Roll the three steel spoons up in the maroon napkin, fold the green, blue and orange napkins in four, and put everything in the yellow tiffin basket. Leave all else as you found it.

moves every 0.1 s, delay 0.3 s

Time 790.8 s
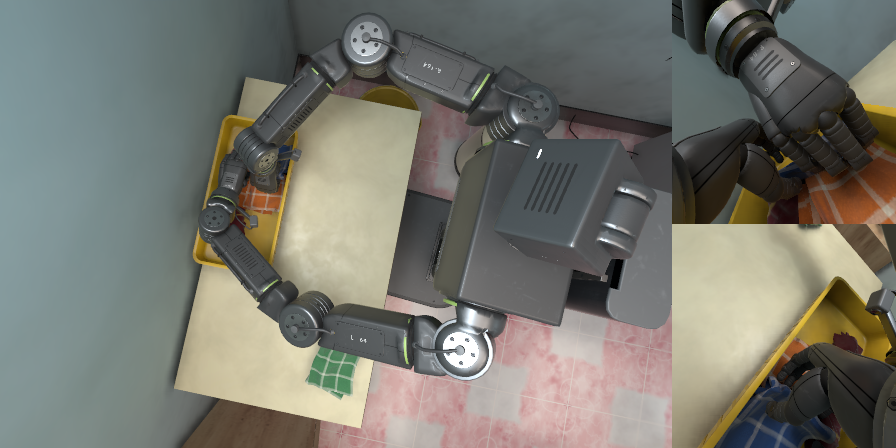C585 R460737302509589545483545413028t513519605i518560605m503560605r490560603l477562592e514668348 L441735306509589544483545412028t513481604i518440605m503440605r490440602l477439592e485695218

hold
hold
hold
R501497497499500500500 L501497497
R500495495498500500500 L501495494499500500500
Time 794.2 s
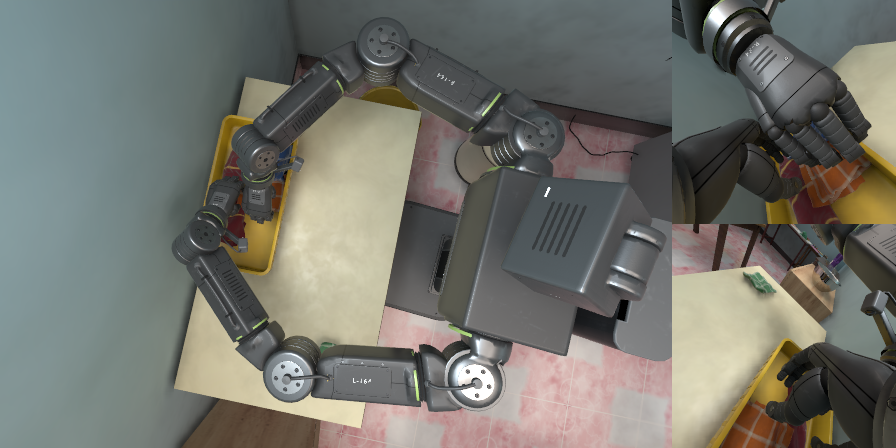C585 R460716276502599510481510402028t513519605i518560605m503560605r490560603l477562592e520665342 L442716280502599511481511403028t513481604i518440605m503440605r490440602l477439592e480674198

B478547500
B483537500
B488525500
B494512500
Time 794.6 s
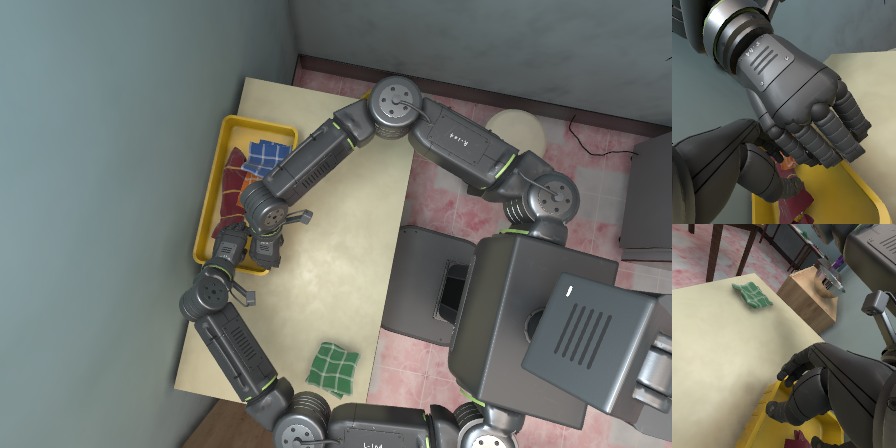C585 R465716251502599510481511402028t513519605i518560605m503560605r490560603l477562592e525665317 L446716254502599511480511403028t513481604i518440605m503440605r490440602l477439592e485674174

hold
hold
hold
hold
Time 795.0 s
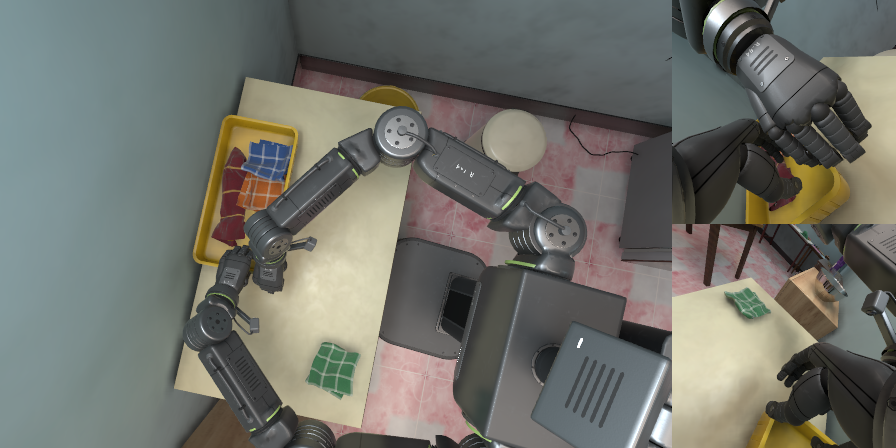C585 R467716241502599511481511403028t513519605i518560605m503560605r490560603l477562592e527665304 L448716244502599511480511403028t513481604i518440605m503440605r490440602l477439592e487674161

hold
hold
hold
hold
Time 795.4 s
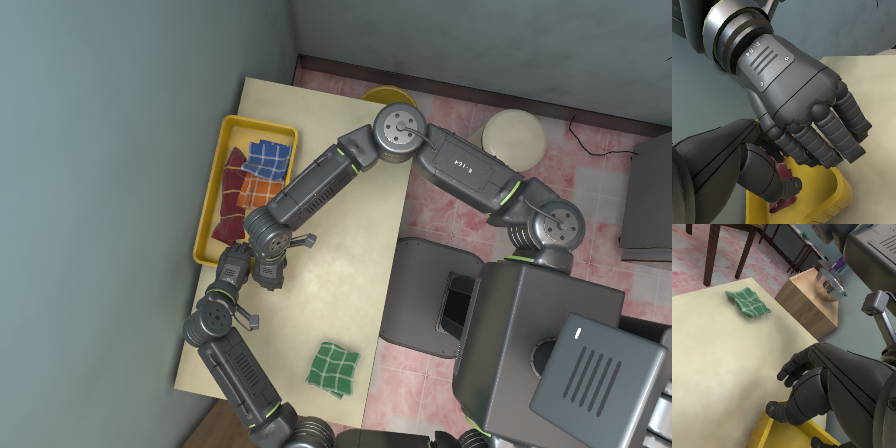C585 R466716242502599510480510402028t513519605i518560605m503560605r490560603l477562592e527665305 L448716245502599510480510403028t513481604i518440605m503440605r490440602l477439592e487674161

R506499503499500500500t500495500i500504500m500505500r500505500l500505500 L501499491t500506500i500495500m500495500r500494500l500494500
R511499504497500501500t500493500i500507500m500507500r500507500l500507500 L502499480499500500500t500507500i500493500m500493500r500493500l500493500
R518500501495500501500i500506500 L502499465498500501500
R521501496494501501500 L503499456497500501500
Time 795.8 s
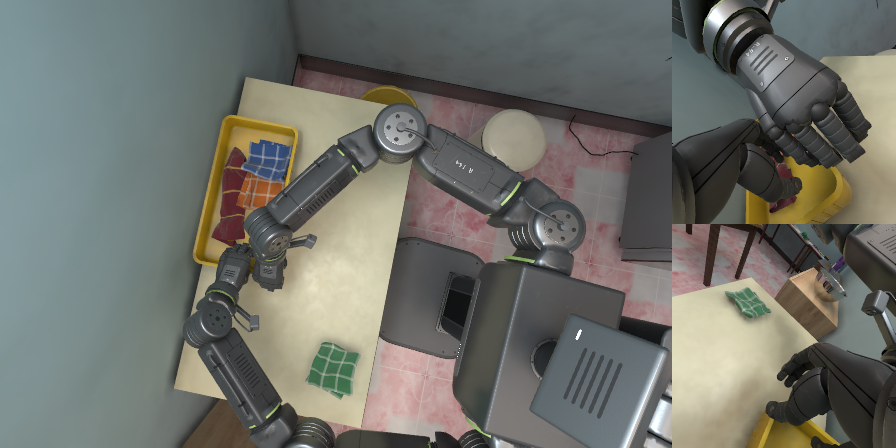C585 R466716242502599510481510402028t513519605i518560605m503560605r490560603l477562592e527665305 L448716245502599510480511403028t513481604i518440605m503440605r490440602l477438592e487674161

R521503487495501501500 L504500450496500501500
R519504480 L507500448e507497457
R516505475498501501500 L510501448497501500500
R513504472498502500500 L515501449497501500500
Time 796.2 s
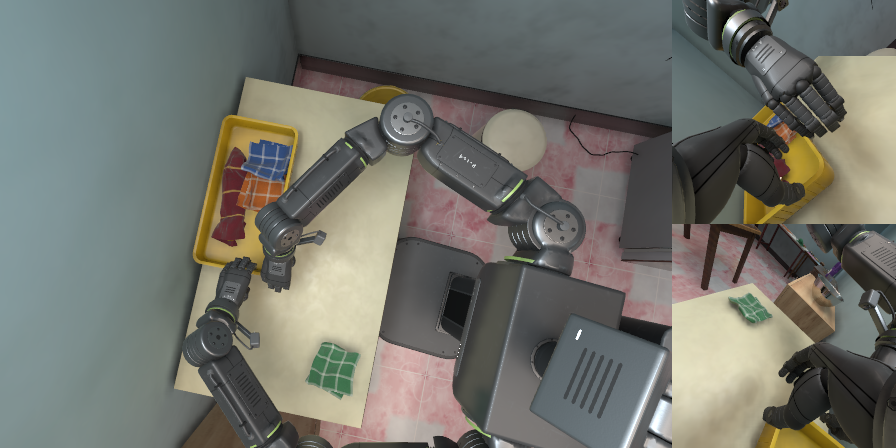C585 R472716242501600505480505402041t513513605i518567605m503567605r490567603l477568592e530666309 L448716234501600508480508402041t513487604i518433605m503433605r490433602l477432592e488674153

R512504472 L519502451497501500500
R511503472498502500500e491498488 L523503452497501500500
R511504472 L527503454
R511504472 L529503455498502500500
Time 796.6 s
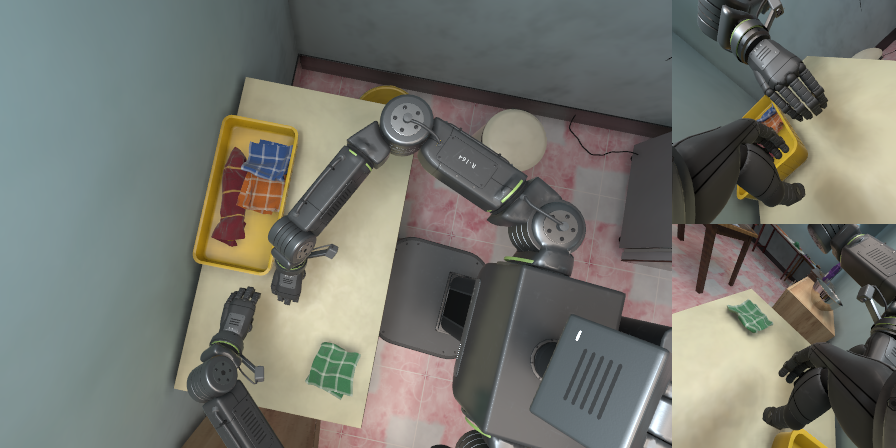C585 R476718234501600503478503402042t513513605i518567605m503567605r490567603l477568592e530667309 L451716218500600505480505402041t513488604i518433605m503433605r490433602l477432592e491673138

R512505472499501501500 L531504456
R512505472499502501500 L532504457
R513506473 L533504458499502499500
R514506473499501500500 L534505459
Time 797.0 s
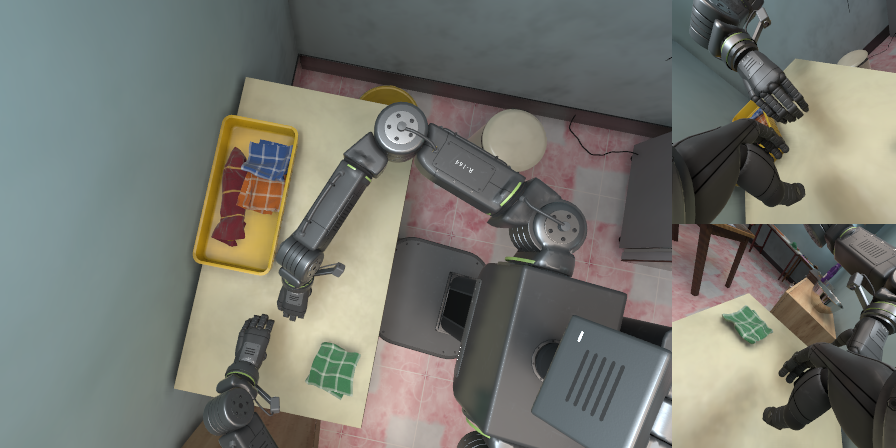C585 R480719224501600501477501403042t513513605i518567605m503567605r490567603l477568592e528667306 L460718202500600503479503402041t513488604i518433605m503433605r490433602l477432592e497673123

R515507474499501500500 L535505460498502500500
R516508475 L536506462
R517510477499501500500e493501487 L538506463499502500500
R518511479e494500489 L540507466
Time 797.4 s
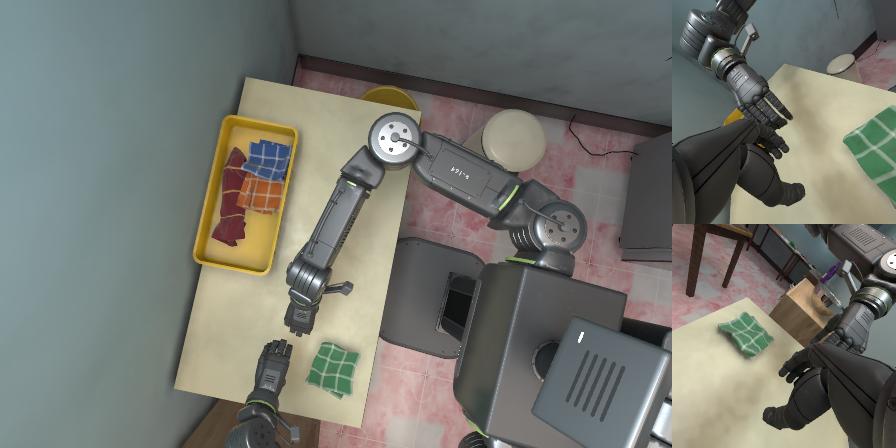C585 R483721215500600501475501403042t513513605i518567605m503567605r490567603l477568592e525667302 L470719188500600502477502403041t513488604i518433605m503433605r490433602l477432592e507673110

R517512479 L542508469
R514513478499500501500 L545510475499501499500
R509514476 L547512483
R505515475 L548514493
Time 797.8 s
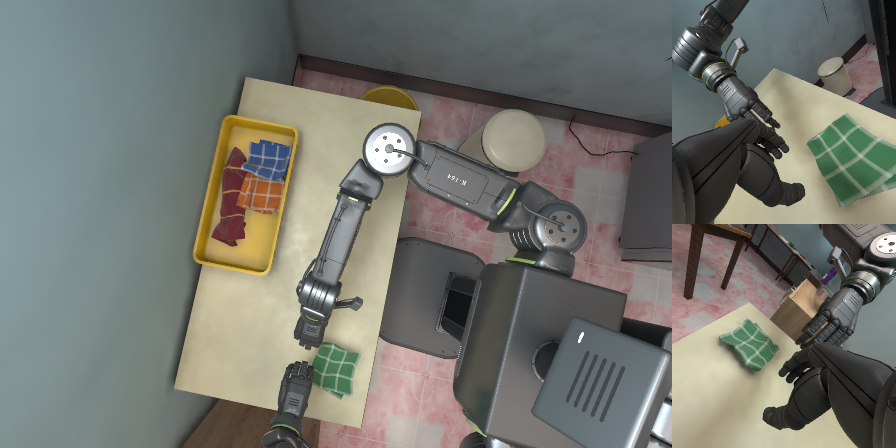C585 R488725207500600500474500403042t513513605i518567605m503567605r490567603l477568592e523667298 L482722176499600501475501403041t513488604i518433605m503433605r490433602l477432592e519671099

R501515475 L545518507
R499514475 L540521518
R497513477 L530522526501501500500
R497512480 L520520529e481510510
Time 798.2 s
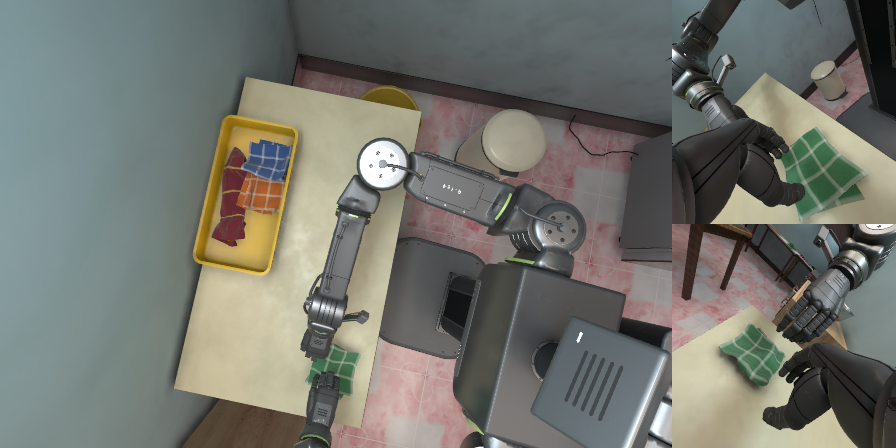C585 R491730200500600499474499403042t513513605i518567605m503567605r490567603l477568592e520669292 L497726171500600500475500403041t513488604i518433605m503433605r490433602l477432592e531669091

R498509484 L513516527
R499506488 L508511522
L505506514
L503503507
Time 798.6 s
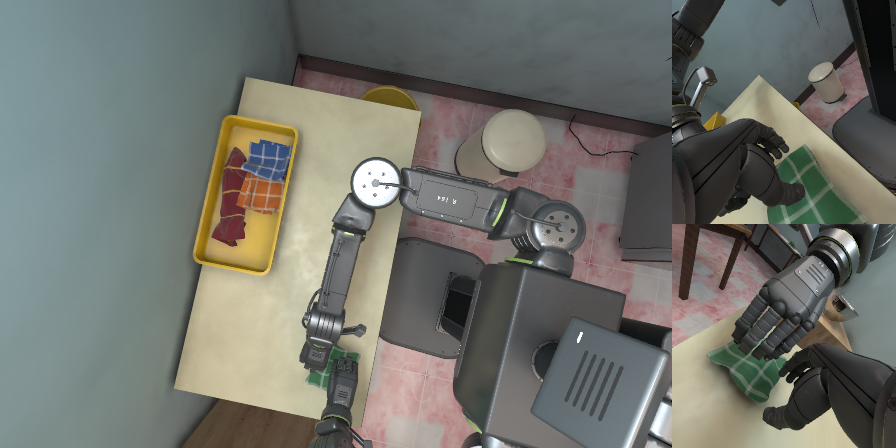C585 R490734192500600499475499403042t513513605i518567605m503567605r490567603l477568592e518673285 L506733179500600501474501403041t513488604i518433605m503433605r490433602l477432592e530671092

hold
hold
hold
hold
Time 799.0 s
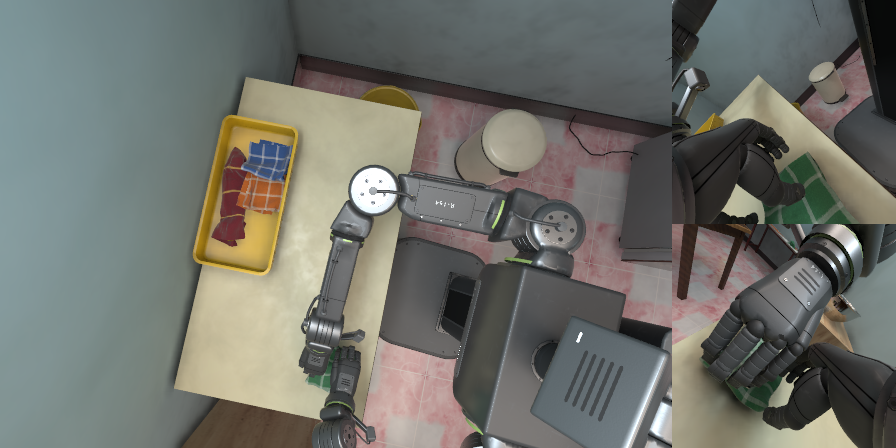C585 R490735190500600499474499403042t513513605i518567605m503567605r490567603l477568592e517674281 L507735183500600501474501403041t513488604i518433605m503433605r490433602l477432592e525673095

hold
hold
R501500501 L500500502
hold
hold
R501499501
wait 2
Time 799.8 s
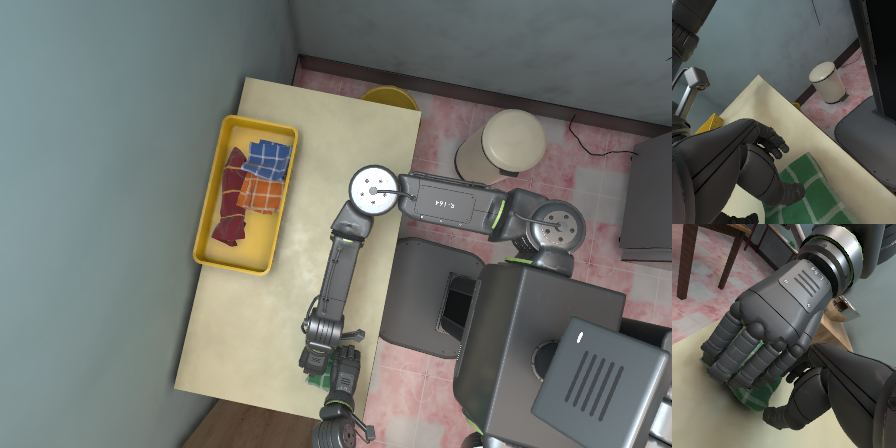C585 R489736190499600499474499403042t513513605i518567605m503567605r490567603l477568592e517674281 L507736183500600501474501403041t513488604i518433605m503433605r490433602l477432592e525673095

R502505501 L503504502
R504510501 L504510502
R505515501 L505515503
R505516501 L504516503
R504517501 L504516502
R503517501e501507498 L503517502
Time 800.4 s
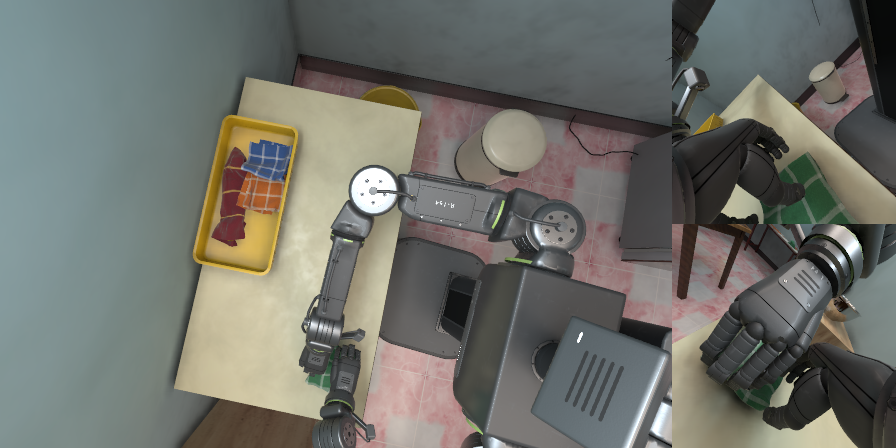C585 R490736190499600499474499403042t513513605i518567605m503567605r490567603l477568592e517675281 L507736184500600501474501403041t513488604i518433605m503433605r490433602l477432592e525673095

R502517501 L502517501
R501516500 L502516501
R501511500 L501511500
hold
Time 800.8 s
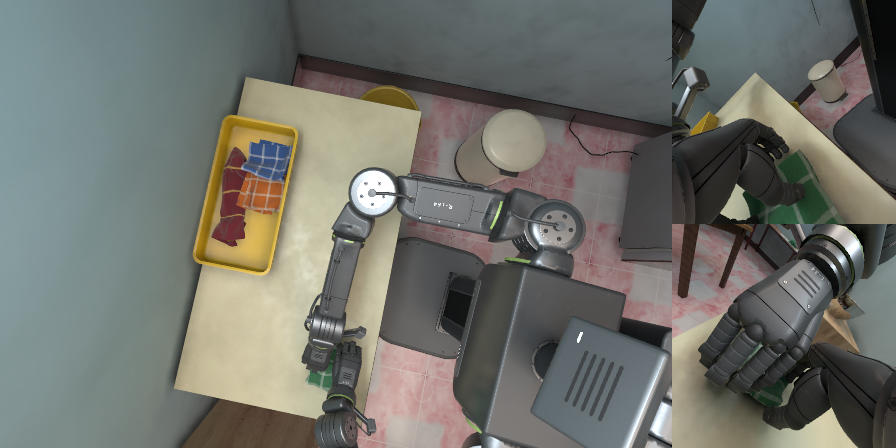C585 R491742190500600499474499403042t513513605i518567605m503567605r490567603l477568592e518678281 L508742184500600501474501403041t513488604i518433605m503433605r490433602l477432592e524675096

hold
hold
hold
Rt500504500i500497500m500497500r500496500l500498500 Lt500496500i500503500m500503500r500504500l500502500
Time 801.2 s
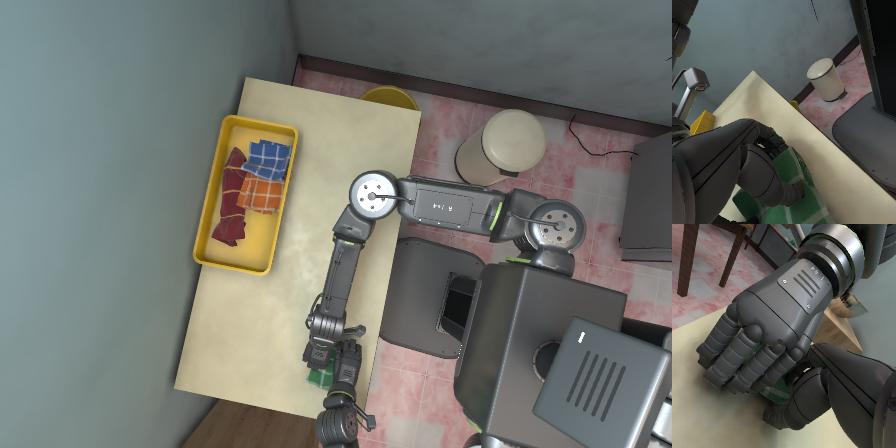C585 R491746190499600499474499403041t513513605i518566605m503567605r490567603l477568592e518680280 L508746184500600501474501403042t512488604i518433605m503433605r490433602l477432592e523677097

Rt500506500i500495500m500495500r500495500l500497500 Lt500495500i500505500m500505500r500505500l500504500
Rr500494500l500496500 Lm500505500r500505500
Rt500505500i500495500m500495500r500494500l500496500 L501503501i500505500m500505500r500505500l500504500
Rt500504500m500495500r500494500l500496500 Li500504500m500505500r500505500l500504500
Rt500504500i500495500m500495500r500494500l500496500 Li500504500m500505500r500505500l500504500
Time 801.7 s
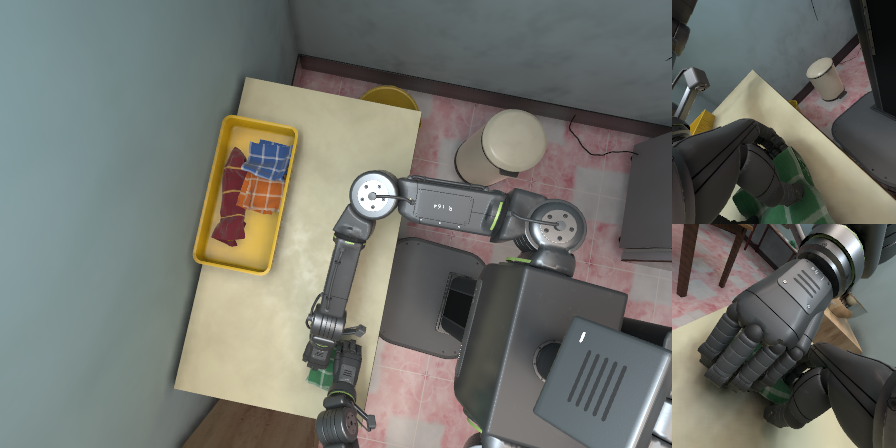C585 R491746190499600498474498403037t513516605i518566605m503564605r490564603l477567592e518680280 L508746184499600500474500403038t512487604i518436605m503436605r490436602l477434592e523677097

Rt500505500m500495500r500494500l500496500 Lt500501500i500504500m500505500r500506500l500504500
Rt500505500i500495500m500495500r500494500l500496500 Li500504500m500505500r500506500l500505500
Rt500504500i500495500m500495500r500494500l500495500 Li500504500m500505500r500506500l500505500
Rt500505500i500495500m500495500r500494499l500495500 Li500504500m500505500r500506500l500505500
